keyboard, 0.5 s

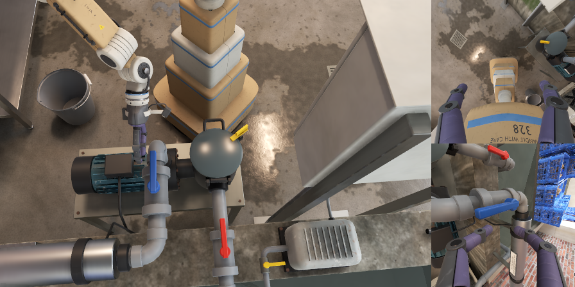R -172 841 312, 1 69 -72, 1 -72 -69, 38, tips 0 -27 146, 0 27 146. L 279 516 813, 0 100 0, -65 0 -76, 126, tips 0 75 146, 0 -74 147. Camera 1852, 4 92 38, 100 -4 0

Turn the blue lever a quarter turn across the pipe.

R> d26 f14 s3 k1 q1 L> a1
